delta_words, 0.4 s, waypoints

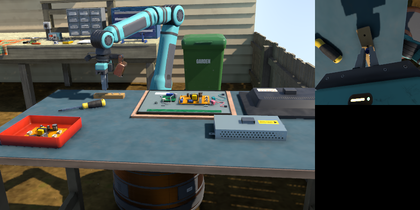R -267 390 1390, -4 100 1, 14 0 99, 12. Base. Camera 1296, -1 33 94, 100 4 0

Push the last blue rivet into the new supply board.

R right 153 up 39 near 34 close 12 B500500500
